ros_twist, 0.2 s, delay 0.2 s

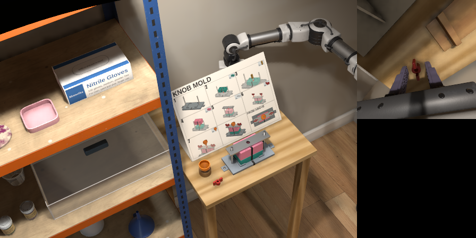R 833 -105 15, -1 0 -100, 95 30 -1, 38. Base. Camera 405 1450 1611, 28 -61 -75, -94 -32 -9

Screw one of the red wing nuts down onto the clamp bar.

twist: {linear: {x: -0.001, y: 0.000, z: -0.002}, angular: {x: 0.00, y: 0.00, z: 0.00}}
gripper: {position: 0.009}
cmd_vel: {linear: {x: 0.000, y: 0.000}, angular: {z: 0.00}}
